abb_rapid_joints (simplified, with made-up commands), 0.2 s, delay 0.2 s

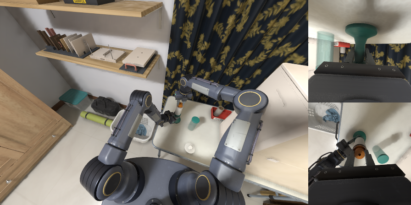R joints 11 57 40 74 -55 75 -152, 571 -128 230, -1 0 -100, 19 -98 0, 30. L joints -18 84 -7 85 -38 -42 0, 572 -130 62, 54 -71 -45, 80 60 1, 31. Torso joints 533. Base. Camera 49 9 842, 64 8 -77, 13 -99 0
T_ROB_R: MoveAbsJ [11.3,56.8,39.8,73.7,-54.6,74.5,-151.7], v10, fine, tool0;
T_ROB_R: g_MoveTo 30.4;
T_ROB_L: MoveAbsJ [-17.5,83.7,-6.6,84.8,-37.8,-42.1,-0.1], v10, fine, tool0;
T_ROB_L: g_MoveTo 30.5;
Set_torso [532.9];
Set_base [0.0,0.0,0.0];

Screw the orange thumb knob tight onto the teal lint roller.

T_ROB_R: MoveAbsJ [7.1,54.1,31.0,74.1,-47.6,70.2,-104.7], v200, fine, tool0;
T_ROB_R: g_MoveTo 0.0;
T_ROB_L: MoveAbsJ [-17.5,84.0,-6.5,84.4,-38.0,-41.6,0.2], v20, fine, tool0;
T_ROB_L: g_MoveTo 0.0;
Set_base [-0.1,0.1,0.0];
